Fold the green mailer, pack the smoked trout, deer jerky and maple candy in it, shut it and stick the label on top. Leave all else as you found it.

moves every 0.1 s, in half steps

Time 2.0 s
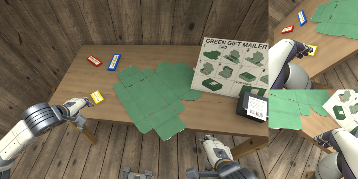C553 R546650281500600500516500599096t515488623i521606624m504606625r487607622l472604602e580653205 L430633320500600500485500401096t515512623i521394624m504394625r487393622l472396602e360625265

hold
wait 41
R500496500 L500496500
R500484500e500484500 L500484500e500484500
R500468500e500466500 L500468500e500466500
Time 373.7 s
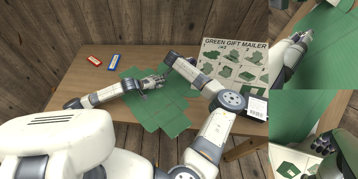C553 R573661396582545464516543589057t515511624i521583626m504583625r488583621l473585609e570625321 L506683385519597514421524443029t555396574i527357597m504347602r482355598l460377585e399661347

hold
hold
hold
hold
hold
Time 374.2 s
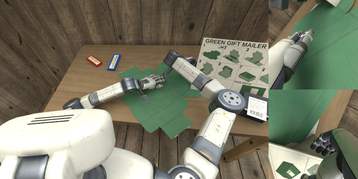C553 R573661396582545464516543589057t515511624i521583626m504583625r488583621l473585609e570625321 L506683385519597514421524443029t555396574i527357597m504347602r482355598l460377585e399661347

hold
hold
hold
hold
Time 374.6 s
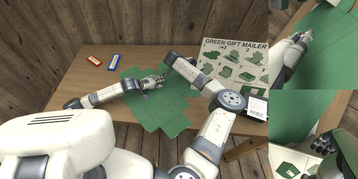C553 R573661396582545464516543589057t515511624i521583626m504583625r488583621l473585609e570625321 L506683385519597514421524443029t555396574i527357597m504347602r482355598l460377585e399661347

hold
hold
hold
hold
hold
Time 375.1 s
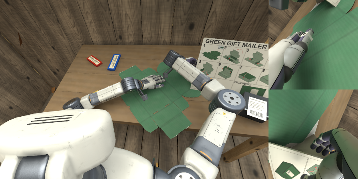C553 R573661396582545464516543589057t515511624i521583626m504583625r488583621l473585609e570625321 L506683385519597514421524443029t555396574i527357597m504347602r482355598l460377585e399661347

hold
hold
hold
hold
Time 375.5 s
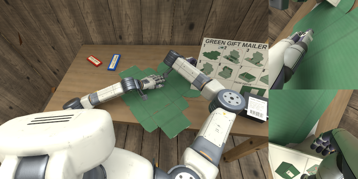C553 R573661396582545464516543589057t515511624i521583626m504583625r488583621l473585609e570625321 L506683385519597514421524443029t555396574i527357597m504347602r482355598l460377585e399661347

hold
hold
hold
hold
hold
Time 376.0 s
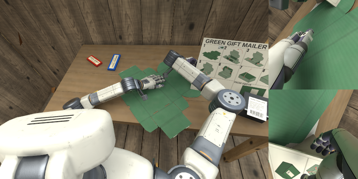C553 R573661396582545464516543589057t515511624i521583626m504583625r488583621l473585609e570625321 L506683385519597514421524443029t555396574i527357597m504347602r482355598l460377585e399661347

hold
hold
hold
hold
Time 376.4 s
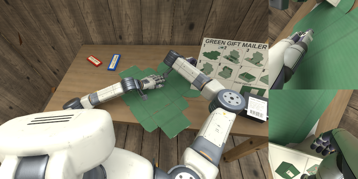C553 R573661396582545464516543589057t515511624i521583626m504583625r488583621l473585609e570625321 L506683385519597514421524443029t555396574i527357597m504347602r482355598l460377585e399661347

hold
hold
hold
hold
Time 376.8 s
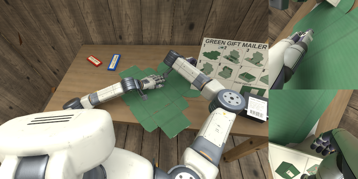C553 R573661396582545464516543589057t515511624i521583626m504583625r488583621l473585609e570625321 L506683385519597514421524443029t555396574i527357597m504347602r482355598l460377585e399661347

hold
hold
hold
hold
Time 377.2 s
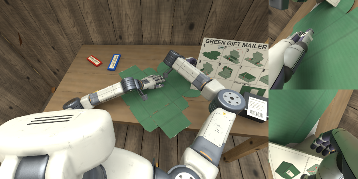C553 R573661396582545464516543589057t515511624i521583626m504583625r488583621l473585609e570625321 L506683385519597514421524443029t555396574i527357597m504347602r482355598l460377585e399661347

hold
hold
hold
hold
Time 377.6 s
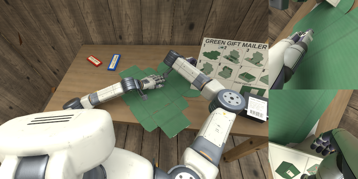C553 R573661396582545464516543589057t515511624i521583626m504583625r488583621l473585609e570625321 L506683385519597514421524443029t555396574i527357597m504347602r482355598l460377585e399661347

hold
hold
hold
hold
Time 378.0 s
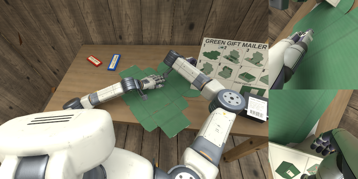C553 R573661396582545464516543589057t515511624i521583626m504583625r488583621l473585609e570625321 L506683385519597514421524443029t555396574i527357597m504347602r482355598l460377585e399661347

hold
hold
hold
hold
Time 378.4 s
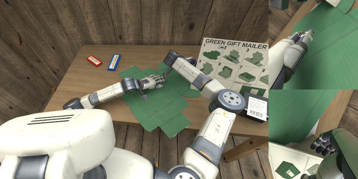C553 R573661396582545464516543589057t515511624i521583626m504583625r488583621l473585609e570625321 L506683385519597514421524443029t555396574i527357597m504347602r482355598l460377585e399661347

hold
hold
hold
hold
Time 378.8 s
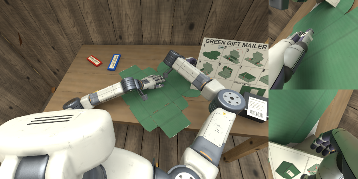C553 R573661396582545464516543589057t515511624i521583626m504583625r488583621l473585609e570625321 L506683385519597514421524443029t555396574i527357597m504347602r482355598l460377585e399661347

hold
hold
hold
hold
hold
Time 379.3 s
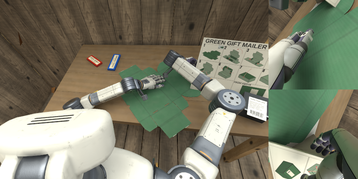C553 R573661396582545464516543589057t515511624i521583626m504583625r488583621l473585609e570625321 L506683385519597514421524443029t555396574i527357597m504347602r482355598l460377585e399661347

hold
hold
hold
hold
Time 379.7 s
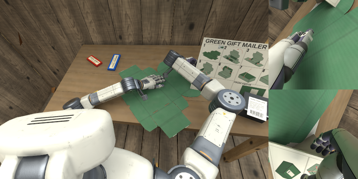C553 R573661396582545464516543589057t515511624i521583626m504583625r488583621l473585609e570625321 L506683385519597514421524443029t555396574i527357597m504347602r482355598l460377585e399661347

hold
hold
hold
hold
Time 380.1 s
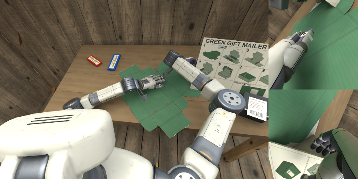C553 R573661396582545464516543589057t515511624i521583626m504583625r488583621l473585609e570625321 L506683385519597514421524443029t555396574i527357597m504347602r482355598l460377585e399661347

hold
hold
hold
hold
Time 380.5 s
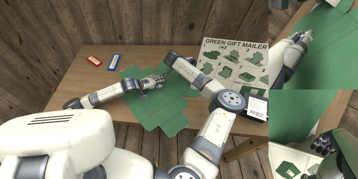C553 R573661396582545464516543589057t515511624i521583626m504583625r488583621l473585609e570625321 L506683385519597514421524443029t555396574i527357597m504347602r482355598l460377585e399661347

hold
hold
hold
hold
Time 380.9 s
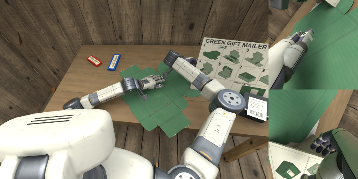C553 R573661396582545464516543589057t515511624i521583626m504583625r488583621l473585609e570625321 L506683385519597514421524443029t555396574i527357597m504347602r482355598l460377585e399661347

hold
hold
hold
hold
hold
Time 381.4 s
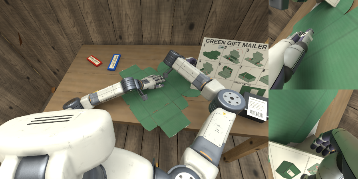C553 R573661396582545464516543589057t515511624i521583626m504583625r488583621l473585609e570625321 L506683385519597514421524443029t555396574i527357597m504347602r482355598l460377585e399661347

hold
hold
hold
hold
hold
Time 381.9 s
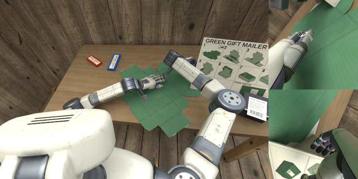C553 R573661396582545464516543589057t515511624i521583626m504583625r488583621l473585609e570625321 L506683385519597514421524443029t555396574i527357597m504347602r482355598l460377585e399661347

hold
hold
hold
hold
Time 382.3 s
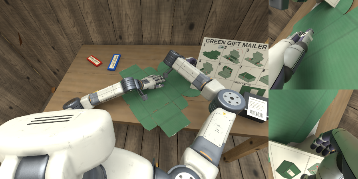C553 R573661396582545464516543589057t515511624i521583626m504583625r488583621l473585609e570625321 L506683385519597514421524443029t555396574i527357597m504347602r482355598l460377585e399661347

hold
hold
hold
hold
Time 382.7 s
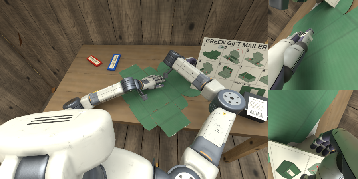C553 R573661396582545464516543589057t515511624i521583626m504583625r488583621l473585609e570625321 L506683385519597514421524443029t555396574i527357597m504347602r482355598l460377585e399661347

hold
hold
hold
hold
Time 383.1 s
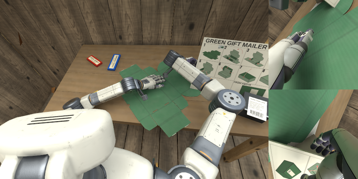C553 R573661396582545464516543589057t515511624i521583626m504583625r488583621l473585609e570625321 L506683385519597514421524443029t555396574i527357597m504347602r482355598l460377585e399661347

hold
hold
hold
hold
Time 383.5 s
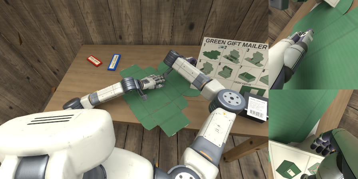C553 R573661396582545464516543589057t515511624i521583626m504583625r488583621l473585609e570625321 L506683385519597514421524443029t555396574i527357597m504347602r482355598l460377585e399661347

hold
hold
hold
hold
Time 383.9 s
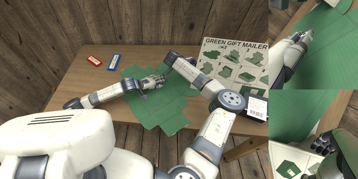C553 R573661396582545464516543589057t515511624i521583626m504583625r488583621l473585609e570625321 L506683385519597514421524443029t555396574i527357597m504347602r482355598l460377585e399661347

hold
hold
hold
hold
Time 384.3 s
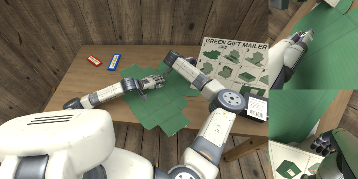C553 R573661396582545464516543589057t515511624i521583626m504583625r488583621l473585609e570625321 L506683385519597514421524443029t555396574i527357597m504347602r482355598l460377585e399661347

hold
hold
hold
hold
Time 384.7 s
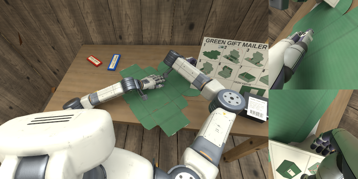C553 R573661396582545464516543589057t515511624i521583626m504583625r488583621l473585609e570625321 L506683385519597514421524443029t555396574i527357597m504347602r482355598l460377585e399661347

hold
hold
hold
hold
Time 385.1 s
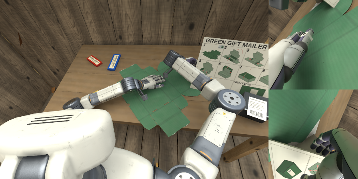C553 R573661396582545464516543589057t515511624i521583626m504583625r488583621l473585609e570625321 L506683385519597514421524443029t555396574i527357597m504347602r482355598l460377585e399661347

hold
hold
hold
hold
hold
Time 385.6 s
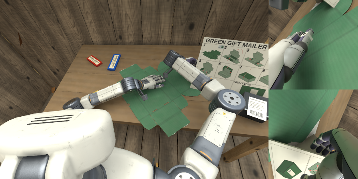C553 R573661396582545464516543589057t515511624i521583626m504583625r488583621l473585609e570625321 L506683385519597514421524443029t555396574i527357597m504347602r482355598l460377585e399661347

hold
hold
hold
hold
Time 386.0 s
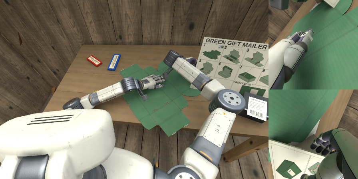C553 R573661396582545464516543589057t515511624i521583626m504583625r488583621l473585609e570625321 L506683385519597514421524443029t555396574i527357597m504347602r482355598l460377585e399661347

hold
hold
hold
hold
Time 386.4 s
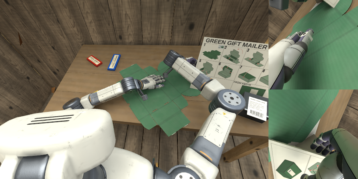C553 R573661396582545464516543589057t515511624i521583626m504583625r488583621l473585609e570625321 L506683385519597514421524443029t555396574i527357597m504347602r482355598l460377585e399661347

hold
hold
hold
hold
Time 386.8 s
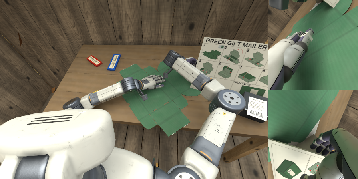C553 R573661396582545464516543589057t515511624i521583626m504583625r488583621l473585609e570625321 L506683385519597514421524443029t555396574i527357597m504347602r482355598l460377585e399661347

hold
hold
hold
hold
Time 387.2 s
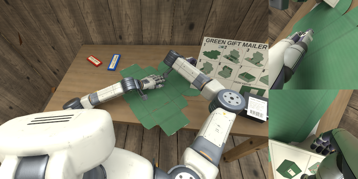C553 R573661396582545464516543589057t515511624i521583626m504583625r488583621l473585609e570625321 L506683385519597514421524443029t555396574i527357597m504347602r482355598l460377585e399661347

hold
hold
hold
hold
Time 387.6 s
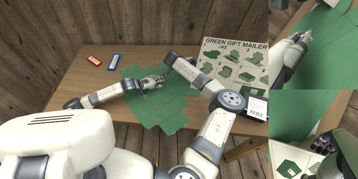C553 R573661396582545464516543589057t515511624i521583626m504583625r488583621l473585609e570625321 L506683385519597514421524443029t555396574i527357597m504347602r482355598l460377585e399661347

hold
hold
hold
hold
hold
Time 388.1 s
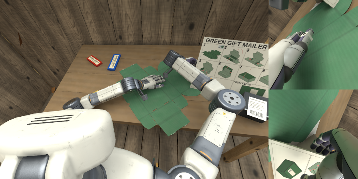C553 R573661396582545464516543589057t515511624i521583626m504583625r488583621l473585609e570625321 L506683385519597514421524443029t555396574i527357597m504347602r482355598l460377585e399661347

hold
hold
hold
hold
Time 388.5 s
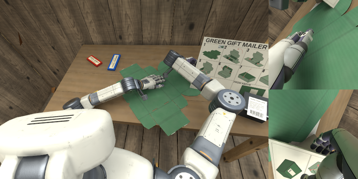C553 R573661396582545464516543589057t515511624i521583626m504583625r488583621l473585609e570625321 L506683385519597514421524443029t555396574i527357597m504347602r482355598l460377585e399661347

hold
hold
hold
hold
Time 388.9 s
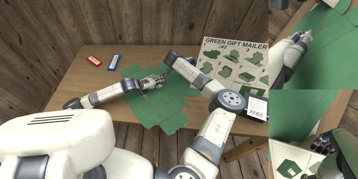C553 R573661396582545464516543589057t515511624i521583626m504583625r488583621l473585609e570625321 L506683385519597514421524443029t555396574i527357597m504347602r482355598l460377585e399661347

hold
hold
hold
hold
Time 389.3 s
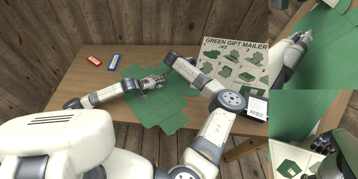C553 R573661396582545464516543589057t515511624i521583626m504583625r488583621l473585609e570625321 L506683385519597514421524443029t555396574i527357597m504347602r482355598l460377585e399661347

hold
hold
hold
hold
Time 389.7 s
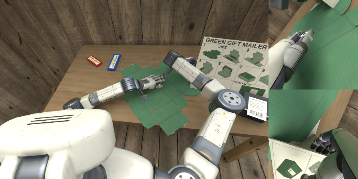C553 R573661396582545464516543589057t515511624i521583626m504583625r488583621l473585609e570625321 L506683385519597514421524443029t555396574i527357597m504347602r482355598l460377585e399661347

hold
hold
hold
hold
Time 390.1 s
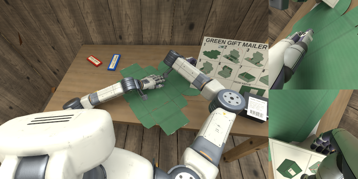C553 R573661396582545464516543589057t515511624i521583626m504583625r488583621l473585609e570625321 L506683385519597514421524443029t555396574i527357597m504347602r482355598l460377585e399661347

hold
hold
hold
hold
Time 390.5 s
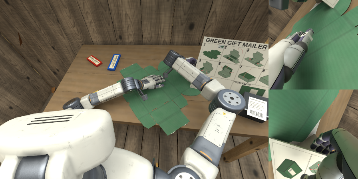C553 R573661396582545464516543589057t515511624i521583626m504583625r488583621l473585609e570625321 L506683385519597514421524443029t555396574i527357597m504347602r482355598l460377585e399661347

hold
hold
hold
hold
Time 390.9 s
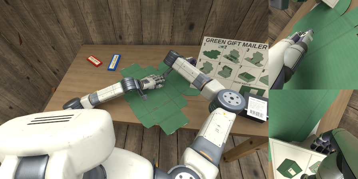C553 R573661396582545464516543589057t515511624i521583626m504583625r488583621l473585609e570625321 L506683385519597514421524443029t555396574i527357597m504347602r482355598l460377585e399661347

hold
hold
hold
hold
